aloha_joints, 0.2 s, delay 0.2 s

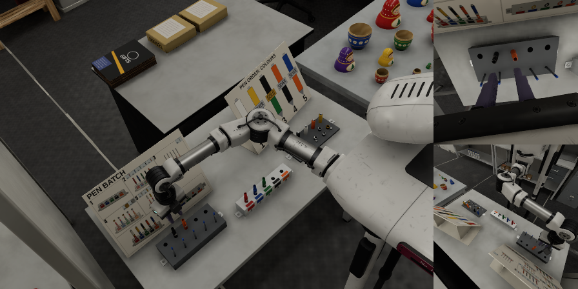R joints -3 100 -94 80 -79 88 -102, 671 407 169, -1 -1 -100, 8 -100 1, 30. Torso joints 659. Base. Camera -41 640 1362, 54 -35 -77, -66 -74 -13
[-0.057, 1.743, -1.639, 1.397, -1.383, 1.541, -1.780, 0.27, 0.659, 0.000, 0.000, 0.000]

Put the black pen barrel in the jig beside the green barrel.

[-0.133, 1.638, -1.720, 1.307, -1.466, 1.446, -1.797, 0.27, 0.659, 0.000, 0.000, 0.000]
